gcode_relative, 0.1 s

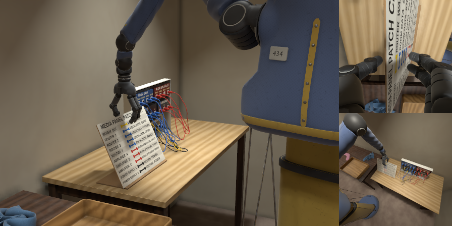R 37 -905 1085, 0 0 -100, -29 96 1, 60, tips 0 -42 177, 15 40 178, -15 40 178. Base. Camera 1307 574 1573, -71 -67 -23, -68 73 0

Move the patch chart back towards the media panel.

G91 G1 X1.2 Y-1.5 Z5.7 A0.0 B0.0 C0.0 S95.5
